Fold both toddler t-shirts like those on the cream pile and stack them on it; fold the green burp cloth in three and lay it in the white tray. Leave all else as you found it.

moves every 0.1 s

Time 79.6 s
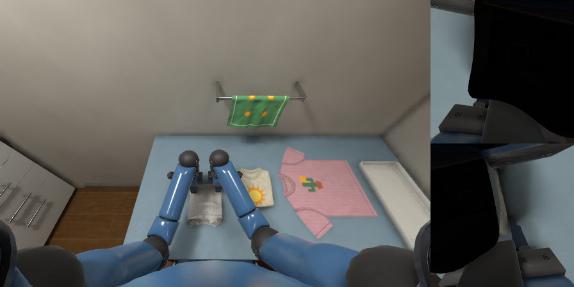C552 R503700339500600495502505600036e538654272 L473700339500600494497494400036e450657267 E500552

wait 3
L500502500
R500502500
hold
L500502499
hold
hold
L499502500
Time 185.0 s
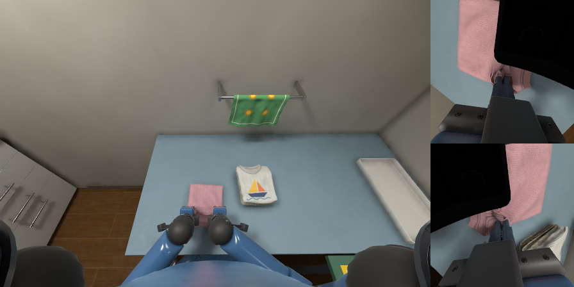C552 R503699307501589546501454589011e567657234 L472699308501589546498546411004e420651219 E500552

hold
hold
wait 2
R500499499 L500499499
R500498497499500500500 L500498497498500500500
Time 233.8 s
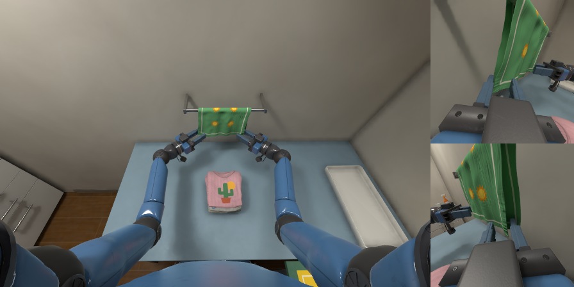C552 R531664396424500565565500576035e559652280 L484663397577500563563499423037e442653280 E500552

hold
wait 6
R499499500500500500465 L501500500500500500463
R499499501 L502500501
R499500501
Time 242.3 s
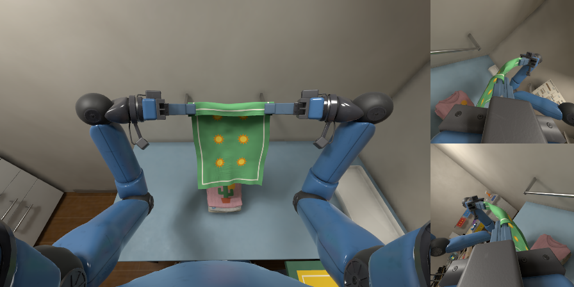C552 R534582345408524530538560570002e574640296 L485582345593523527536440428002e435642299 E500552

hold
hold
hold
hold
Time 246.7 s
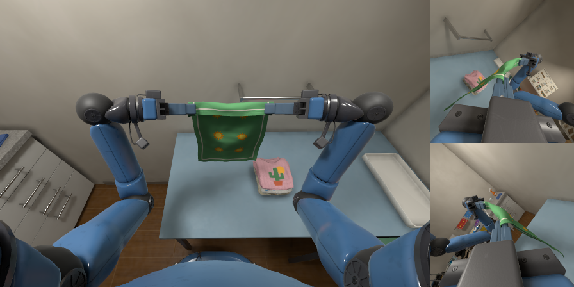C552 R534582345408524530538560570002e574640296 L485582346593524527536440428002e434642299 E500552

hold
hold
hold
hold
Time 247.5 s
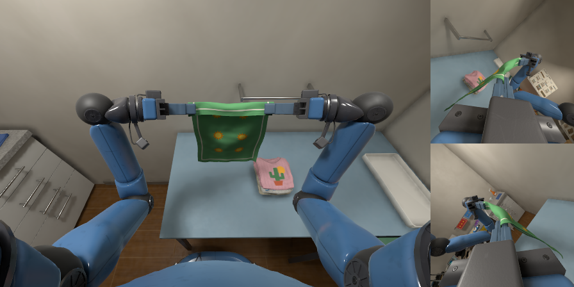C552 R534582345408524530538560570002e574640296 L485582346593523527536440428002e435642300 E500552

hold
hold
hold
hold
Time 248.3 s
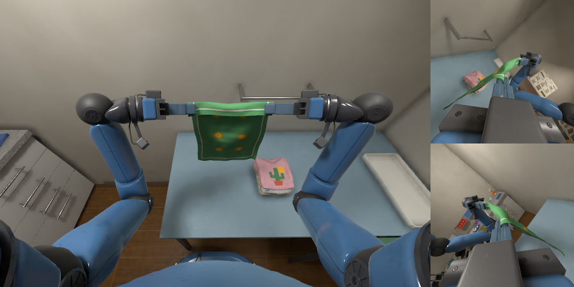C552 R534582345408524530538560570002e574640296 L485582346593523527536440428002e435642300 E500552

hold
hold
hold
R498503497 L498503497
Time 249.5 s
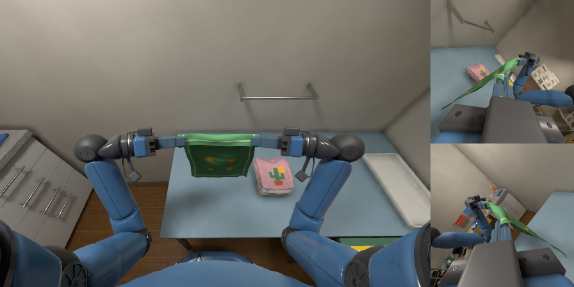C552 R525603331407521529536558573002e563654273 L476603331594521526533442426002e435654274 E500552

R489531476501498501500 L490530476
R489530475501498500500 L490529475501501499500
R490529474502499500500 L490530474501501499500
R491529474502499501500 L490530475501502500500
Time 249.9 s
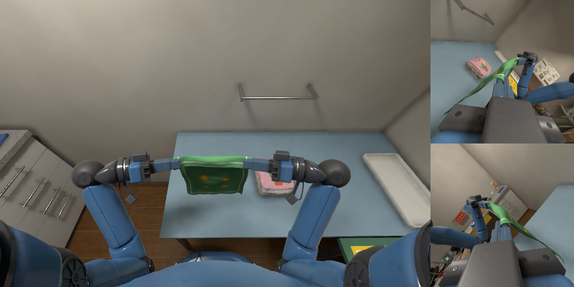C552 R520616319406520528534556575002e554659252 L471616320595519525531443424002e440658254 E500552

R492530475 L491530476501502500500
R493532479500499500500 L493532479
R494533483 L495532483
R495531488499499500500 L496530487499500500500
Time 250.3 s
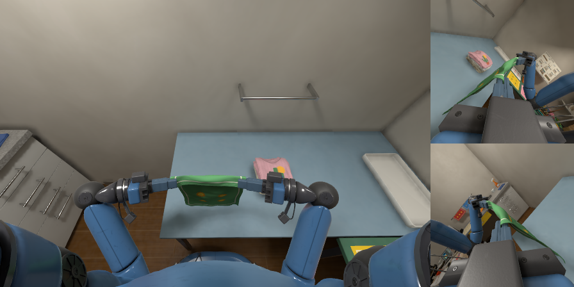C552 R517630311406519527533556576002e546658232 L467630312595518524530443423002e448658240 E500552

R497526492498500499500 L498527491498500501500
R498519495498501499500 L499520495498500501500
R499513497 L499513498
R500507499499500500500 L499507499
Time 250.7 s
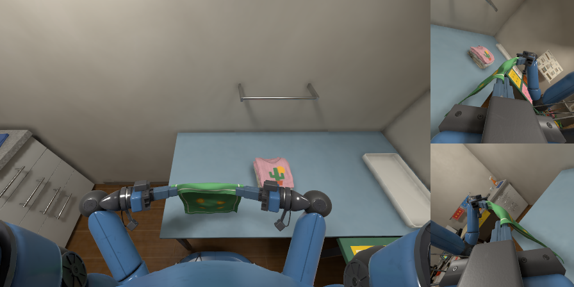C552 R516638309406520527534558574002e543656224 L467638310595519524531442424002e452658235 E500552

hold
hold
hold
hold
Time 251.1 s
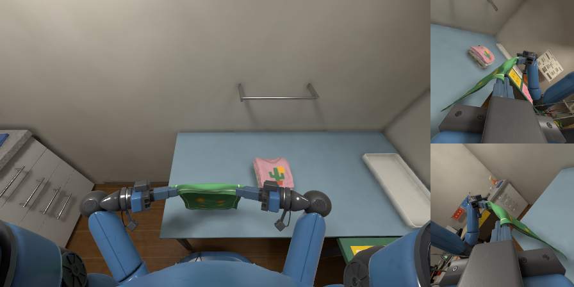C552 R516638309406520527534558574002e542656224 L467638309595520524531442425002e452658234 E500552

hold
hold
hold
hold
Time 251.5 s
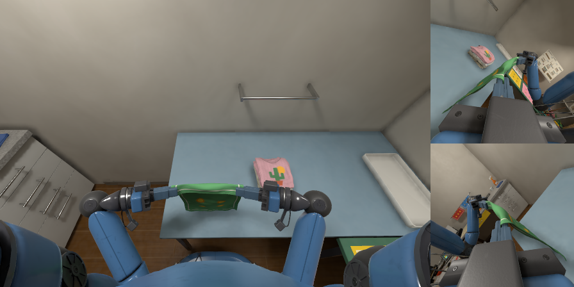C552 R516638309406520527534558574002e543656224 L467638309595520524531442425002e452658234 E500552

hold
hold
hold
hold
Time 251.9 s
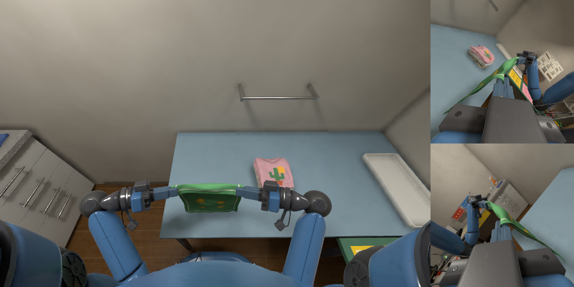C552 R516638309406520527534558574002e542656224 L467638310595520524531442425002e452658234 E500552

hold
hold
hold
hold
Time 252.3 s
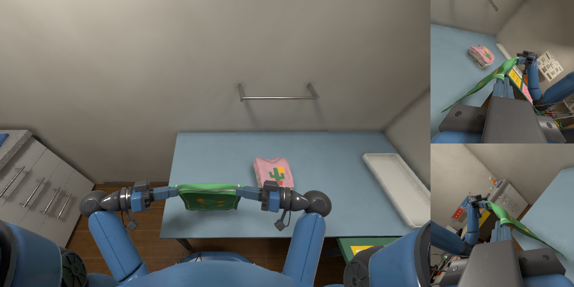C552 R516638309406520527534558574002e542656224 L467638309595520524531442425002e452658234 E500552

hold
hold
hold
hold
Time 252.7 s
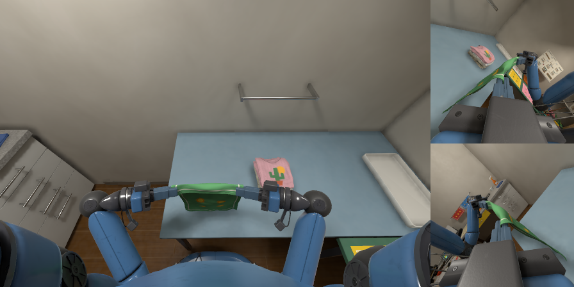C552 R516638309406520527534558574002e543656224 L467638309595520524531442425002e452658234 E500552

hold
hold
hold
hold
R500503502499500499500 L500502502498499501500
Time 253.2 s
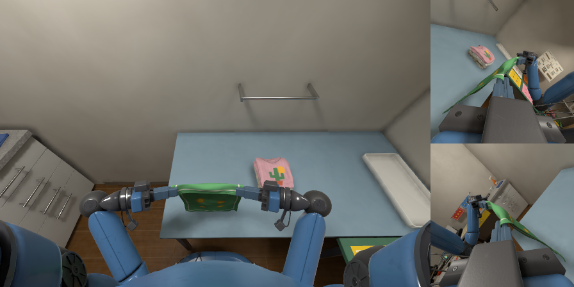C552 R516638309406520527534558574002e543656224 L467639310595520524531442425002e452658234 E500552

R500506505498501499500 L500506506497498501500
R500510509497502499500 L500510510496498502500
R500515513495503498500 L500514513495497502500
R500518518492503497500 L500517518493496503500
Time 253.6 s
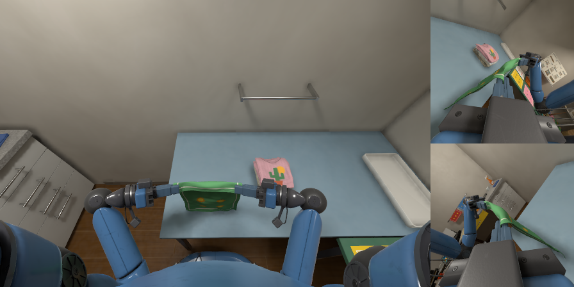C552 R516644314407524529538562569002e544656226 L467644315593524526536438431002e451658235 E500552

R501519522490504497500 L500519522490496504500
R501519524490504496500 L500519524490497504500
R500520524491504495500 L500520524491497504500
R500520523491504495500 L500520523491496504500
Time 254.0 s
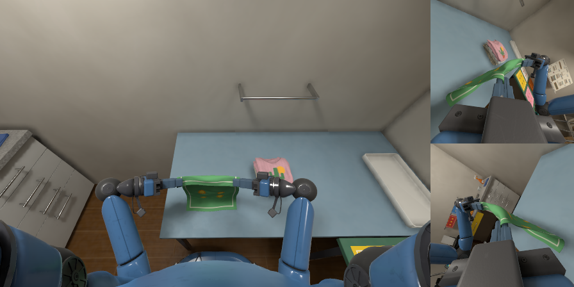C552 R516653324411534529545569557002e548658233 L467653325590534526543431442002e447659240 E500552

R500520522491503496500 L500520522491496505500
R500519522491503496500 L499520522491496505500
R501519523491504495500 L499520522491496505500
R500520523491504495500 L500519523491497505500
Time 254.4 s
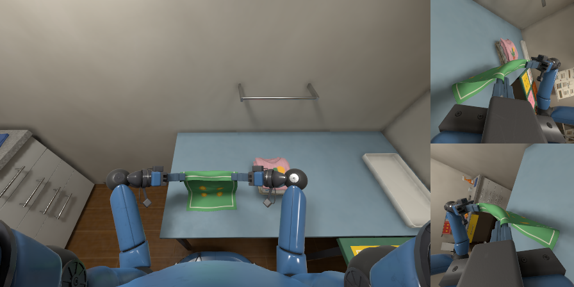C552 R516662334415544528552573544002e550659242 L467662335586544525551427454002e443659247 E500552

R500520522491503496500 L500519523491497504500
R500519522491502496500 L500520522491497504500
R501519522491502496500 L500520522491498504500
R501520522491502496500 L500519522491499504500
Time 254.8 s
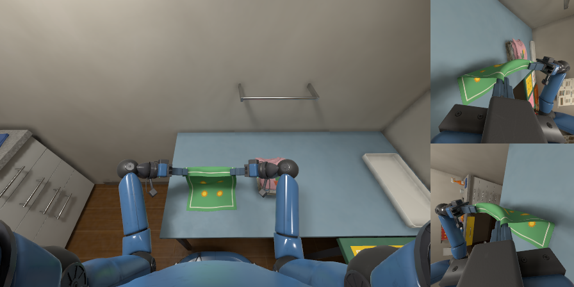C552 R517670344418552524557575532002e552659252 L468671345582553521557425466002e441658257 E500552

R500519522491502496500 L499519522491498504500
R500519522491501496500 L500519522491498504500
R500519522491501496500 L500519522491498504500
R501518522492502496500 L500518522492499503500
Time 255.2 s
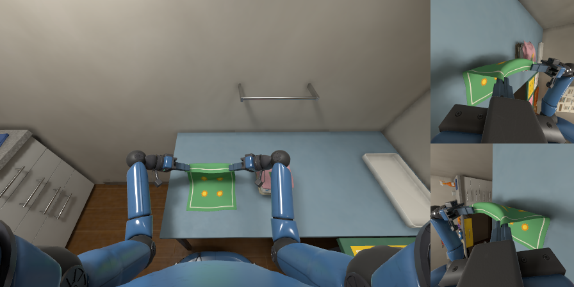C552 R517678353421559518561576522002e554657264 L468678354579559516561424477002e439656268 E500552

R500518522492501497500 L499518522492499503500
R500518522492501497500 L499518522492499503500
R500517522492501496500 L500517522492499504500
R501515520493501497500 L500514519493499503500
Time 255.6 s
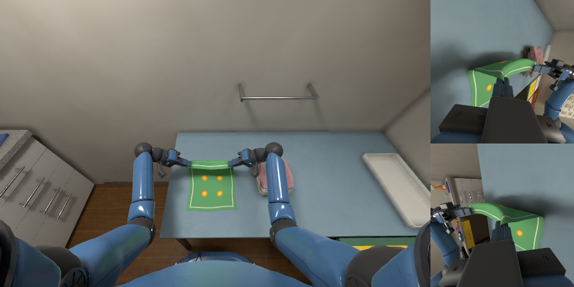C552 R517687364424565511565575510002e554653277 L468687365576565508565425488002e438653280 E500552

R501512516494501498500 L500512516494499503500
R500508511496501498500 L500509511496499502500
R500505507497500498500 L500505506498500501500
L499502503499500501500
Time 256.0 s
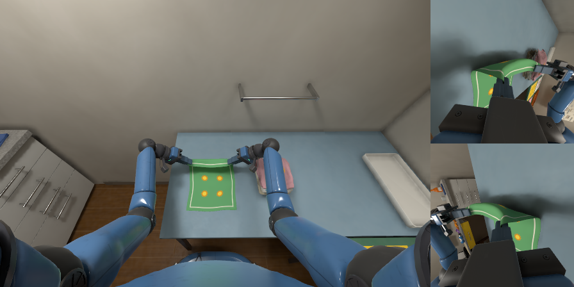C552 R517691369426567507567574506002e554650284 L468691369574567505567426492002e437649287 E500552

hold
L500499500
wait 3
R500500500
hold
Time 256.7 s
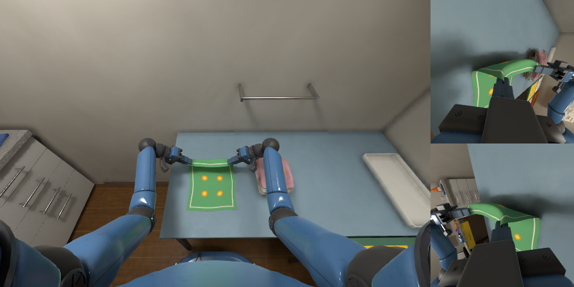C552 R517691368426567507567574506002e554650285 L468691369574567505567427493002e437649288 E500552

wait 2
R501501499 L500501498499500500500
R502504497499501499500 L501504496499500501500
R503507493498501497500 L502507493498500503500
R504510490497500496500 L503509491497500504500
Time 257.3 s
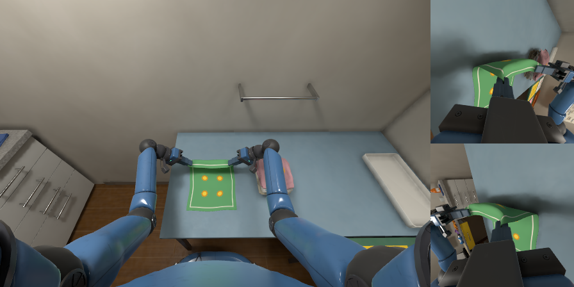C552 R518693367428569506569572504002e554650283 L468693368572569503569428494002e438650287 E500552

R504513488496500495500 L503513488496500505500
R504515487496501494500 L503516486496499506500
R503516487497501494500 L503516486497499506500
R503516487498500494500 L502516487498500505500
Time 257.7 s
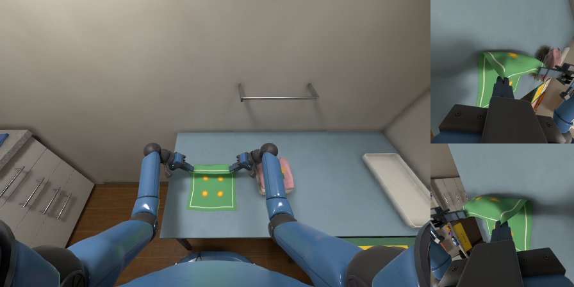C552 R519699361433574503574567499002e553652280 L469699362566575500575434498002e439652283 E500552

R502516488499500494500 L502516487499500505500
R501517488499500494500 L501517487499500505500
R501517488499500495500 L501517488499500505500
R501517489499500496500 L501517490500500504500
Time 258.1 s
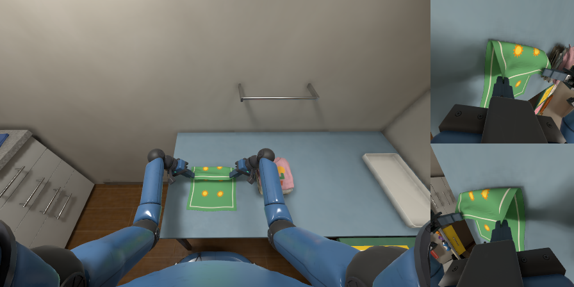C552 R520707356440580501580560498002e552654276 L470707357561579499579439499002e441653278 E500552

R501516491500500497500 L501516492500500503500
R501513494 L500513493500500502500
R501509496500500499500 L500509495500500502500
R500506497 L500506497
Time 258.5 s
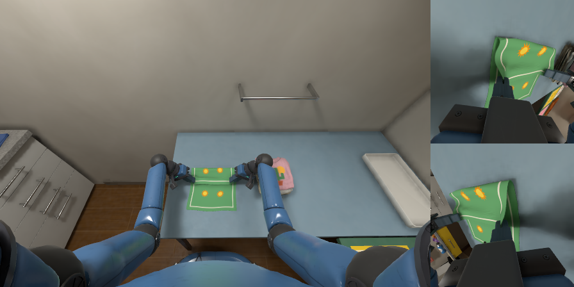C552 R520713353442581501581558498002e552654273 L470713354558582499582442499002e442654275 E500552

R500503498500500499500 L500503499
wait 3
R500499500500500500514 L500499500500500500514
hold
hold
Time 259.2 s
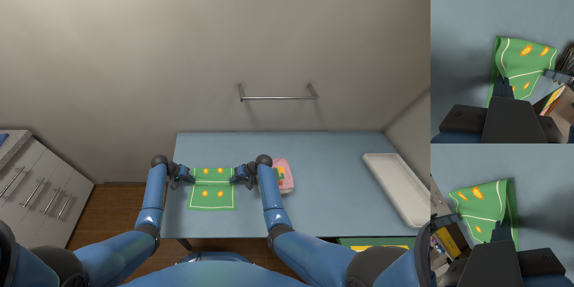C552 R520713353443582501582557498002e552655273 L470713353558582499582442499002e442654275 E500552

hold
R500500500
L500500500
hold
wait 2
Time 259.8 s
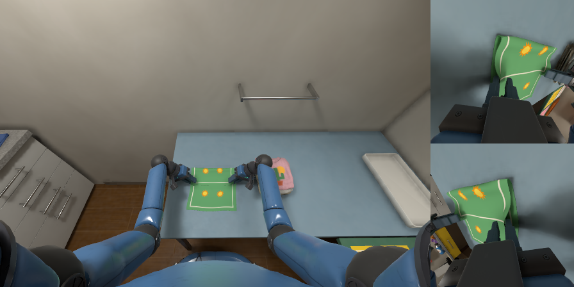C552 R520713353443582501582557498016e552655273 L470713354558582499582442499016e442654275 E500552

R502499500500500498500 L498499500500500501500
R504498500500500496500 L495497500500500503500
R507496499500500494500 L492495500500500505500
R509494499500500491500 L490493500500500507500
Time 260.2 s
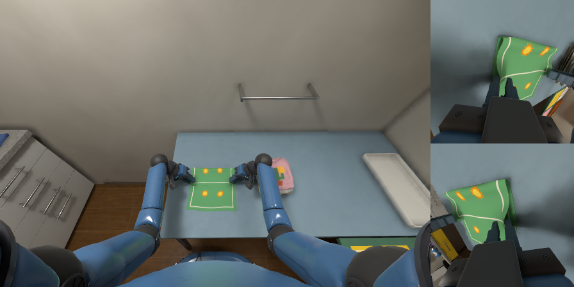C552 R522713353447585501585553498016e552655273 L468712354554584499584446499016e442655275 E500552

R509490500500500488500 L490491500500500510500
R509487499500500486500 L490489499500500511500
R508487499500500487500 L492488499500500510500
R506489499500500490500 L494489499500500509500
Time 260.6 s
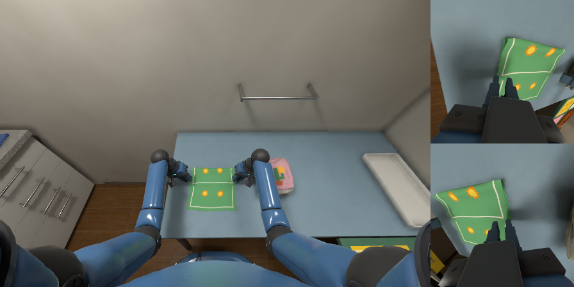C552 R526708352465594501594535498016e550655272 L464708354541591500591459499016e443655274 E500552

R504491499500500493500 L496492499500500506500
R502494499499500495500 L499495499500500504500
R501497500
R500499500500500499500
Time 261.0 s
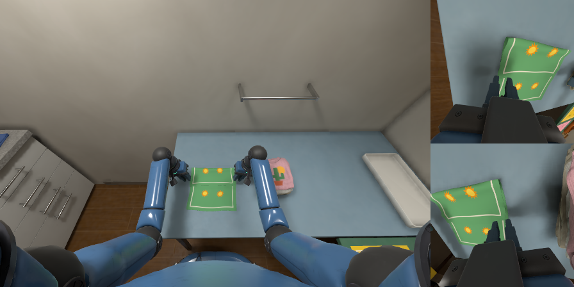C552 R527705352472596500596528498016e549655273 L463705353534594500594466499016e443655274 E500552

hold
hold
R500499499501498500512 L500499498500502500512
R500498497501495499500 L500498496501505501500
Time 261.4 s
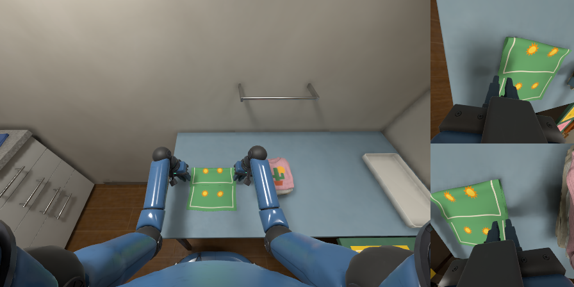C552 R527705352473596501596527499016e549655272 L463705353534594499594466497016e443655274 E500552

R499497494502492498500 L500497494502508502500
R499497492503490498500 L501497492503510503500
R499497489503487497500 L501496490504513504500
R498496488504485496500 L502496488505515505500
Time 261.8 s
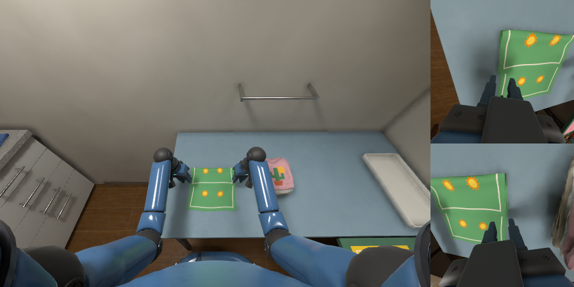C552 R527704349476597500596524515028e549656269 L463704350530595499594471481028e444656271 E500552

R497497488504484496500 L502496487505516505500
R498498487504483496500 L501497488505516504500
R498498488504483496500 L501498489505516504500
R498499489504484496500 L502499488505516505500
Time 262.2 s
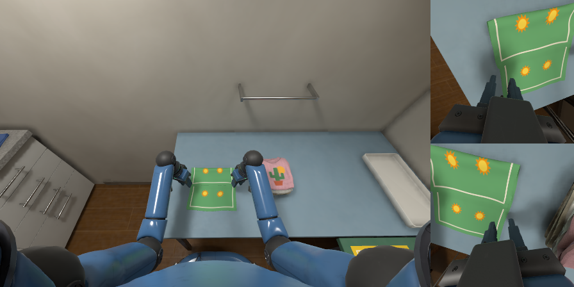C552 R526702343482598501590516540028e548657265 L464703345523597500588479457028e445657265 E500552

R498500489504484496500 L502499488505516505500
R498499488505483496500 L502499488505516505500
R498499488505483496500 L502499489505516505500
R498500489504484496500 L502499489505516504500
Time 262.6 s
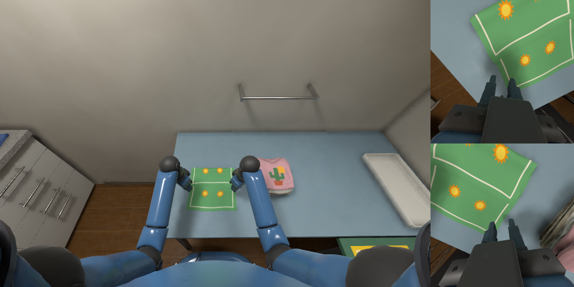C552 R525702338488599505577507563028e548658259 L465702339516599503575490435028e445658259 E500552

R498501488502484497500 L503500488503517504500
R497501488500483498500 L503501488501517504500
R497502488500483497500 L503503488500517503500
R497503488500483497500 L502504488500517503500
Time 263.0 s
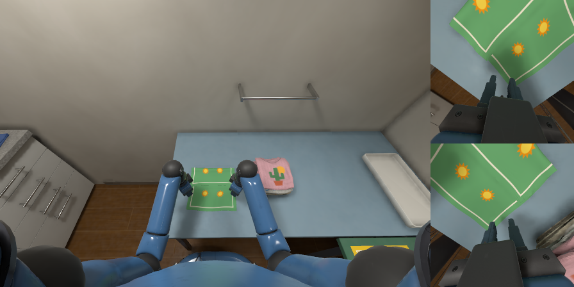C552 R523703333491600504559502581028e549658255 L466703334511599503556496417028e445659255 E500552

R497504488500483498500 L502504488500517503500
R498505488499483498500 L503504488500517503500
R498506488499483497500 L503505488500517503500
R497506488500483497500 L503506489500517504500
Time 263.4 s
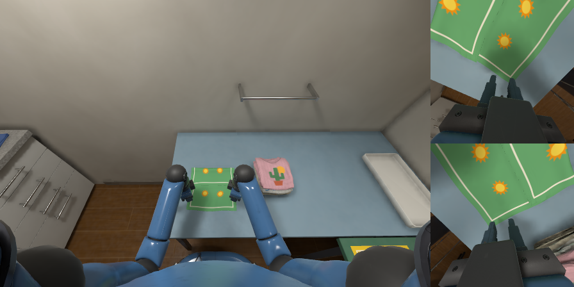C552 R522705328495600501535501594028e549659252 L467705329507600501532498405028e445659251 E500552

R497507488500483497500 L503507489500517504500
R497508488500483498500 L503508489500517503500
R498507490500485498500 L503507490500515502500
R498506492500488498500 L502506492500512502500
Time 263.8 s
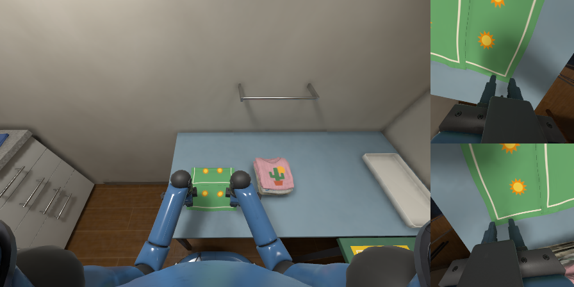C552 R521708323498600500511500599028e550659249 L468708324502600500508500400028e444659248 E500552

R499505494500492499500 L501505494500509502500
R499503496500495499500 L501503496500505501500
L501501498500502500500
R500500500500499500500 L500500500500501500500
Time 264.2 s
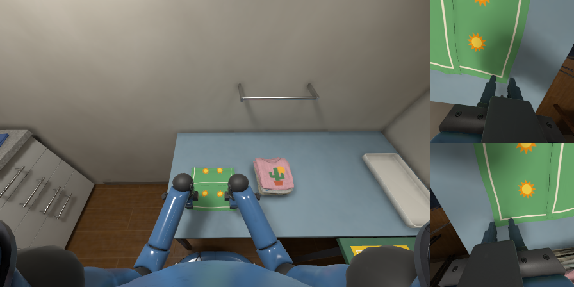C552 R520710321500600500502500600028e551659247 L468710322500600500498500400028e443659247 E500552

hold
hold
R499501499500500500496 L500502500500500500496
R499504499 L500504500
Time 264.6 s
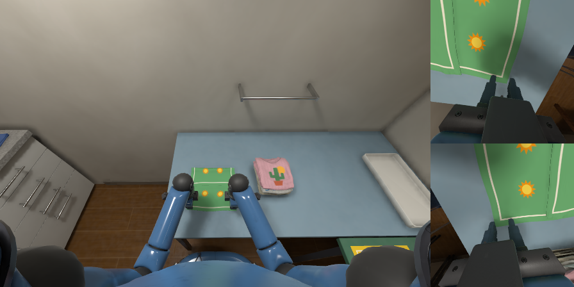C552 R520710321500600500501500600028e551659247 L468710322500600500498500400028e443659247 E500552

R500508499 L500507500
R499510498 L500511499
R499511498 L499512499
R499511498 L499511500501499500500
